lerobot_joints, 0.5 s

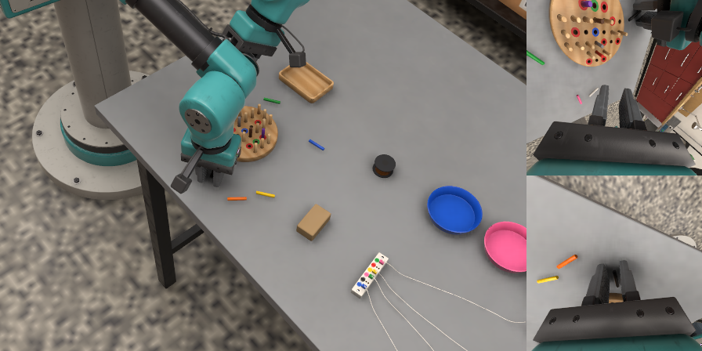R joints -12 71 55 -23 61 76, 809 -96 16, -1 -1 -100, -78 -63 1, 20. L joints -13 50 82 20 46 -1, 689 30 119, 1 -58 -82, 0 -82 58, 20. Camera 1395 -447 990, -45 36 -82, 57 82 5
{"right_j1.pos": -12.4, "right_j2.pos": 70.6, "right_j3.pos": 55.3, "right_j4.pos": -23.0, "right_j5.pos": 61.3, "right_j6.pos": 75.9, "right_grip.pos": 21, "left_j1.pos": -13.3, "left_j2.pos": 49.8, "left_j3.pos": 82.0, "left_j4.pos": 20.4, "left_j5.pos": 46.2, "left_j6.pos": -0.9, "left_grip.pos": 21}

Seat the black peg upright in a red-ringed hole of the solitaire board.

{"right_j1.pos": -12.3, "right_j2.pos": 70.9, "right_j3.pos": 55.2, "right_j4.pos": -23.1, "right_j5.pos": 60.9, "right_j6.pos": 75.3, "right_grip.pos": 21, "left_j1.pos": -13.3, "left_j2.pos": 49.8, "left_j3.pos": 82.0, "left_j4.pos": 20.4, "left_j5.pos": 46.2, "left_j6.pos": -0.9, "left_grip.pos": 21}
